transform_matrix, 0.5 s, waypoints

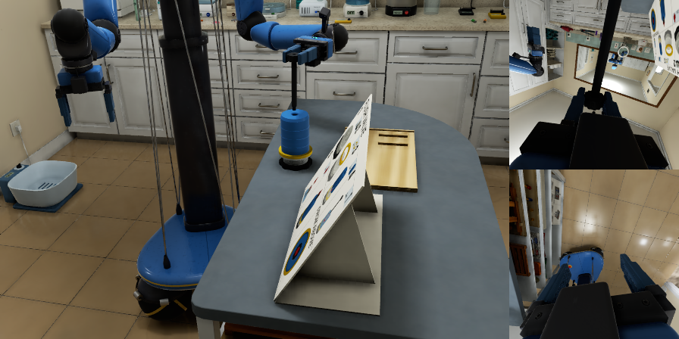R 542 -245 214, 0 0 -100, 0 -100 0, 94. L 495 275 305, 72 -69 0, 69 72 0, 34. Base. Camera 1753 8 669, -88 10 -47, 14 99 -5
right matrix: 1.000 0.000 0.000 0.542 0.000 -1.000 0.000 -0.245 0.000 0.000 -1.000 0.214; gripper: 0.094
left matrix: -0.001 0.693 0.721 0.495 -0.001 0.721 -0.693 0.275 -1.000 -0.001 0.000 0.305; gripper: 0.034
base: 0.000 0.000 0.000

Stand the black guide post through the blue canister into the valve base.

left matrix: -0.002 0.693 0.721 0.495 -0.002 0.721 -0.693 0.276 -1.000 -0.002 0.000 0.254; gripper: 0.025
